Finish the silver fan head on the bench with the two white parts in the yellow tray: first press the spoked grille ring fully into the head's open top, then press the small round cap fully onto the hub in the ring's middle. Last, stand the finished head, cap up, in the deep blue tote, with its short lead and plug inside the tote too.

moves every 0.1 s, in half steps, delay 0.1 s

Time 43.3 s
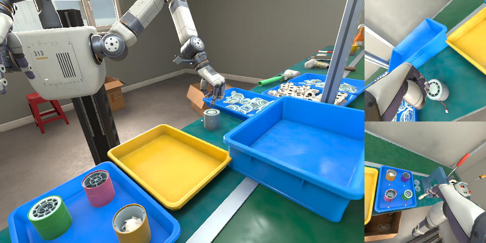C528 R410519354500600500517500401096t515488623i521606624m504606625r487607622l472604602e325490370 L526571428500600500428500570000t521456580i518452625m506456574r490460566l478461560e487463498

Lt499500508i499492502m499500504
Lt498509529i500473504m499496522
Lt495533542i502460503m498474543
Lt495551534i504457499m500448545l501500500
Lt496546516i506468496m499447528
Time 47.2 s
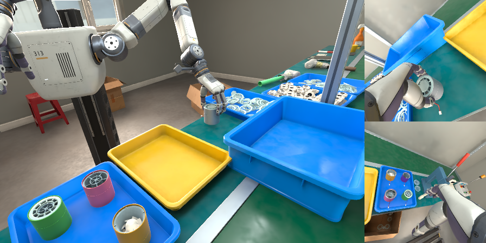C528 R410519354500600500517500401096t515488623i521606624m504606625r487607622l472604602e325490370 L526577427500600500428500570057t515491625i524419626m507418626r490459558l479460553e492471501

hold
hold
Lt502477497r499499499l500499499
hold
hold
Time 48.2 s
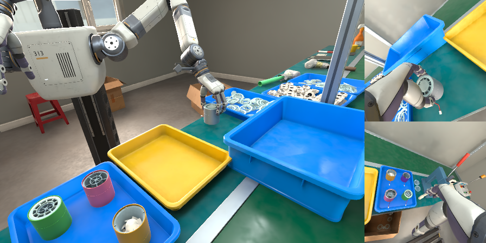C528 R410519354500600500517500401096t515488623i521606624m504606625r487607622l472604602e325490370 L526577427500600500428500570057t515491625i524419626m507418626r490458556l478458551e492471502

Le505532532
Le503534533
Le503536533
Le503538533
Le503542533
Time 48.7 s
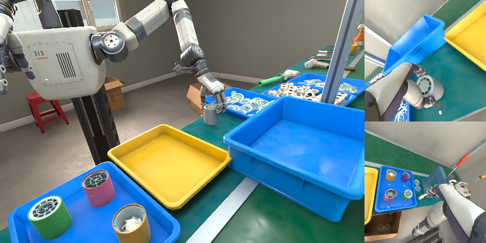C528 R410519354500600500517500401096t515488623i521606624m504606625r487607622l472604602e325490370 L526577427500600500428500570057t515491625i524419626m507418626r490458556l478458551e493480510

Le503544533
L502494499e501540527
L508476491e498518514
L518454484
L527428473
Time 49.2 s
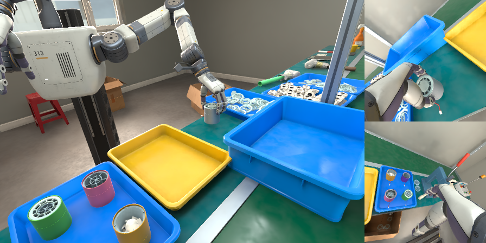C528 R410519354500600500517500401096t515488623i521606624m504606625r487607622l472604602e325490370 L526576427500600500428500570057t515491625i524419626m507418626r490458556l478458551e493487515

L539414465
L547412453
L555422444
L566436435
L574452429
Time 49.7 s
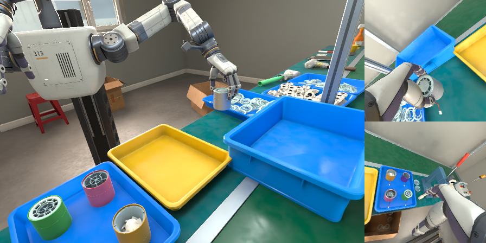C528 R410519354500600500517500401096t515488623i521606624m504606625r487607622l472604602e325490370 L538555416500600500428500570057t516491625i524419626m507418626r490458556l478458551e497485508

L579472423
L581488422
L581496419
L584498419
L582498420
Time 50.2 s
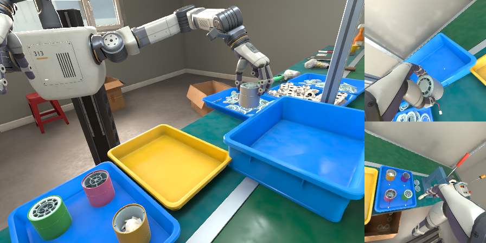C528 R410519354500600500517500401096t515488623i521606624m504606625r487607622l472604602e325490370 L555549398500600500428500570057t516491625i524419626m507418626r490458556l478458551e507499493

L583504425e523654363
L577518430e502620354
L567526430
L542554452
L522576476
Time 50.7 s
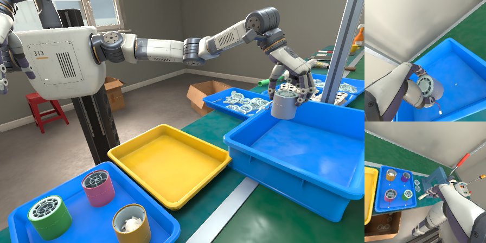C528 R410519354500600500517500401096t515488623i521606624m504606625r487607622l472604602e325490370 L574553381498600500428499570057t516491625i524419626m507418626r490458556l478458551e511529461

L508592497
L504590502
L502580499
L500564497
L499544498
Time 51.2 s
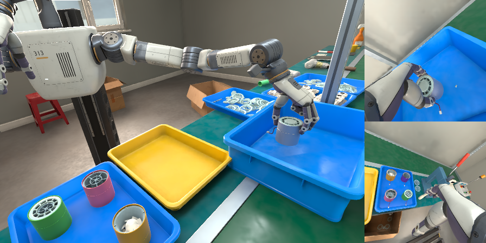C528 R410519354500600500517500401096t515488623i521606624m504606625r487607622l472604602e325490370 L577575377500600500428500570057t516491625i524419626m507418626r490458556l478458551e510537459

L501528502
L501522502
L500520500
hold
hold
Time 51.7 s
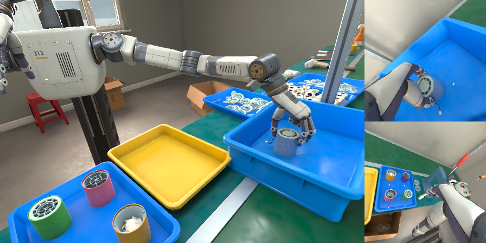C528 R410519354500600500517500401096t515488623i521606624m504606625r487607622l472604602e325490370 L577582378500600500428500570057t516491625i524419626m507418626r490458556l478458551e509538460

hold
L500500500t500483498i499508499m500509498r500499499
Lt500494500i500503500m500503500r500499500
Lt500501500i500499500m500499500r500501500
Lt500503500i500496500m500497500r500501500
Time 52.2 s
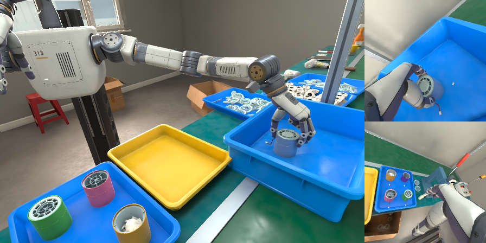C528 R410519354500600500517500401096t515488623i521606624m504606625r487607622l472604602e325490370 L577582378500600500428500570058t515492625i524419626m507418626r490457556l478458551e509539459

Lt500504500i500495500m500495500
Lt500510500i500488500m500488500r500501504l500502504
Lt500507500i500491500m500490500l500501503
Lt500504500m500494500r500501507l501502506
L500498500t500499500
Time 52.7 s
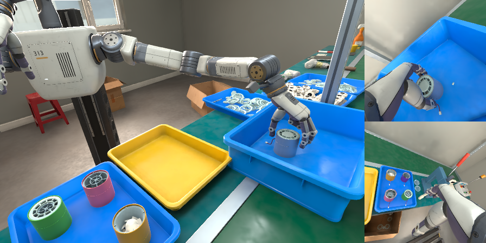C528 R410519354500600500517500401096t515488623i521606624m504606625r487607622l472604602e325490370 L577582378500600500428500570079t515501625i524407626m507406626r490459560l478460554e509539459

L500482500i499500500r500500504l500500503
L500464500r500500502l500500502
L500448500r500500502l500500502
L500440500
L500430500
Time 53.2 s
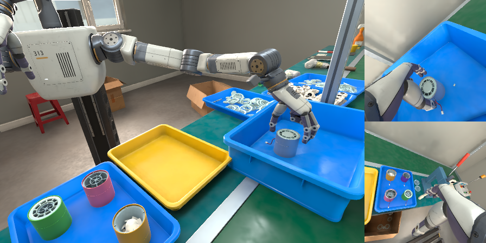C528 R410519354500600500517500401096t515488623i521606624m504606625r487607622l472604602e325490370 L577575377500600500428500570078t515500625i523407626m507406626r490460565l478461559e510536459

L498420501
L492410509
L482410519
L469428535
L456452544
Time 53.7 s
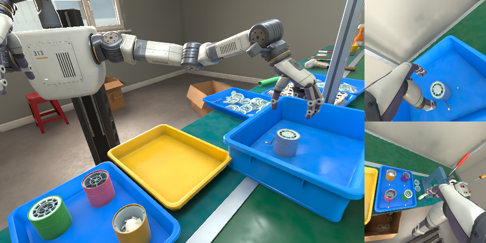C528 R410519354500600500517500401096t515488623i521606624m504606625r487607622l472604602e325490370 L575554380500600500428501570078t515500625i523407626m507406626r490460566l478461559e511529463

L456476542
L466488531
L480498516
hold
hold
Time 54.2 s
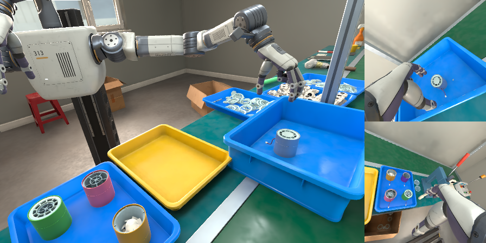C528 R410519354500600500517500401096t515488623i521606624m504606625r487607622l472604602e325490370 L567549388501600500428501570078t515500625i523407626m507406626r490460566l478461559e512520476

hold
hold
hold
hold
hold
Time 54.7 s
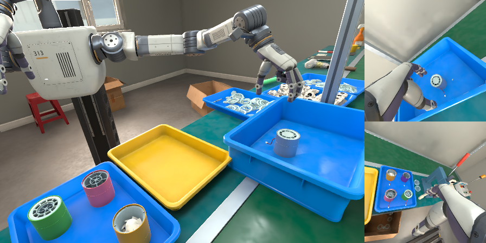C528 R410519354500600500517500401096t515488623i521606624m504606625r487607622l472604602e325490370 L567550387500600500428500570078t515500625i523407626m507406626r490460566l478461559e512520476

hold
hold
hold
hold
hold
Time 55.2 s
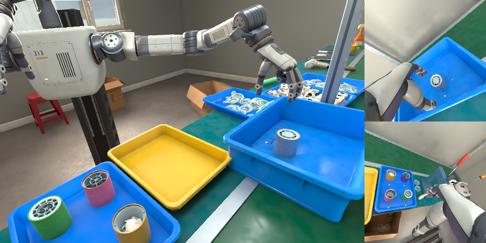C528 R410519354500600500517500401096t515488623i521606624m504606625r487607622l472604602e325490370 L567550387500600500428500570078t515500625i523407626m507406626r490460566l478461559e512520476

done
